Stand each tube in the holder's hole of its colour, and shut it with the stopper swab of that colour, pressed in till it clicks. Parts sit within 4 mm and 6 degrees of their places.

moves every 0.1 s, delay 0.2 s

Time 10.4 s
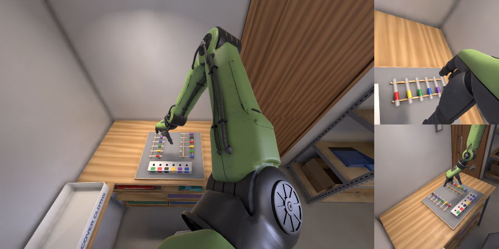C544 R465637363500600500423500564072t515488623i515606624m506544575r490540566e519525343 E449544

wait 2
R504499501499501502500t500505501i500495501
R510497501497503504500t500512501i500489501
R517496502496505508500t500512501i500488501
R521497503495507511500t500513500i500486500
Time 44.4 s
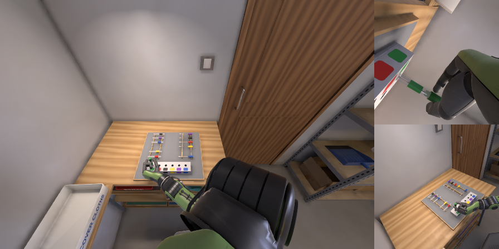C544 R447660339475503597403501475010t515529624i515565625m506543570r490540565e539639255 E449544

R502473500487499511500m500500502
R501476506479499514500m500500502
R502485513471499515500m500500502
R503495518465501514500
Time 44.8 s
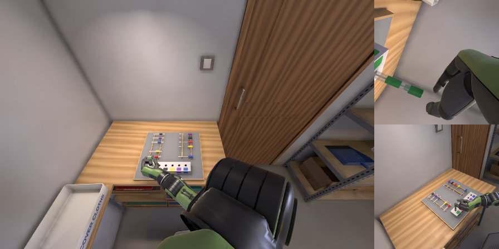C544 R448650339473517595404483476010t515529624i515565625m507543572r490540566e543638256 E449544

R506504520462504515500m500501501
R508509521460508516500
R507513520460511516500
R506514519461515517500
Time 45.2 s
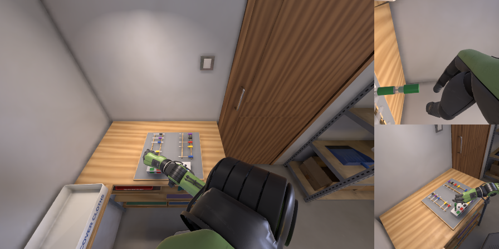C544 R450651345470552580410458493010t515529624i515565625m507543574r490540566e547637268 E449544

R505516518462518516500
R504517517463521516500
R504519516465523515500
R504520515466525515500
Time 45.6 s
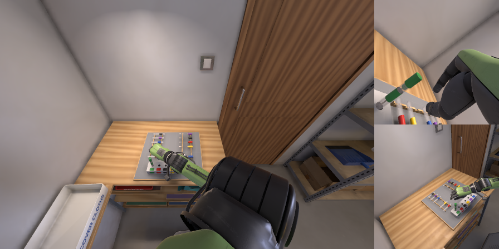C544 R453660352468584544428448546010t515529624i515565625m507544574r490540566e549634282 E449544

R505520514468526515500
R505519512471526514500
R506516511475524513500
R506514510479522512500
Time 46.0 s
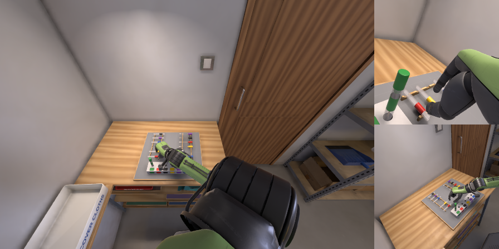C544 R455668356460590516463468587010t515529624i515565625m507544574r490540566e545635286 E449544

R505511509484519510500
R504508507487515508500
R503506504491511505500
R502504503494507503500
